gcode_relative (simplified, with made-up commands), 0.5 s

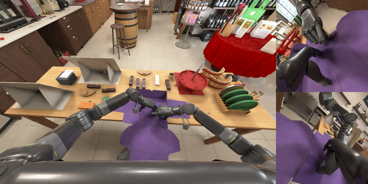R 329 -136 838, 6 29 -96, 17 94 29, 23, tips 16 21 106, 16 75 108, 7 43 74, -10 40 66, -21 39 60. L 397 -74 815, 1 -3 -100, 0 100 -3, 96, tips 16 11 122, 21 -106 124, 4 -106 125, -13 -107 122, -28 -104 102. Base. Head 0 52. Camera 65 0 1464, 62 0 -78, 0 -100 0

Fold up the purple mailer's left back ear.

T1 G91 G1 X-0.6 Y-2.1 Z-21.6 A0.0 B0.0 C0.0 S27.2
T1 M100 (thumb) 0.7 -2.3 0.4
T2 M100 (middle) 0.9 -1.5 0.1
M100 (base) 0.0 -0.3 0.0
